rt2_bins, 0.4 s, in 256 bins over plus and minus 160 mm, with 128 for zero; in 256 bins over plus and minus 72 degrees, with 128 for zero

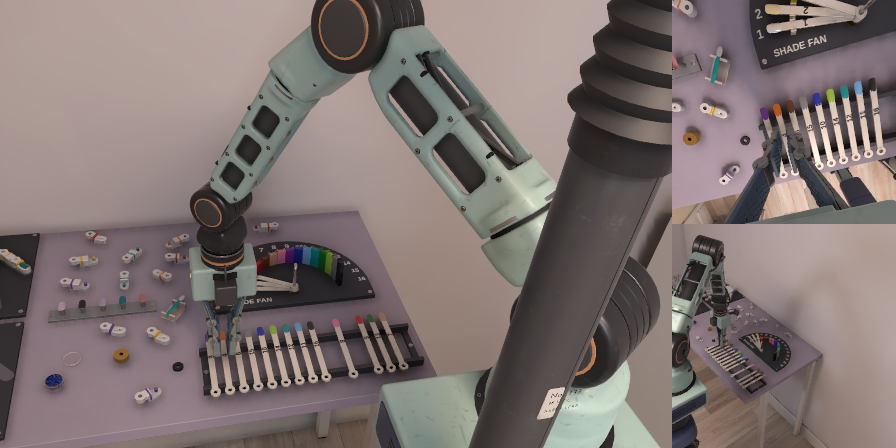R 419 303 827, 0 0 -100, -1 -100 0, 11. Base. Camera -345 382 1626, 77 -25 -58, -25 -96 9

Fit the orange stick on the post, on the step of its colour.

0 125 128 124 128 128 128 235 128 128 128
